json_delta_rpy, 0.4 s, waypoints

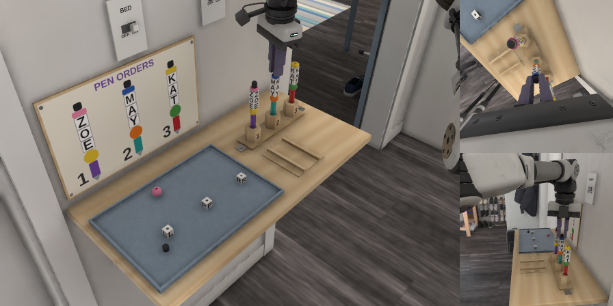R 699 -37 172, 0 0 -100, 94 -33 0, 12. Camera 170 684 670, 52 -56 -65, -73 -68 -1

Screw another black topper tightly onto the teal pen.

{"arm": {"position": {"x": -0.2, "y": -0.1, "z": -2.0}, "rotation": {"roll": 0.0, "pitch": 0.0, "yaw": -0.1}, "grip": 0.25}}
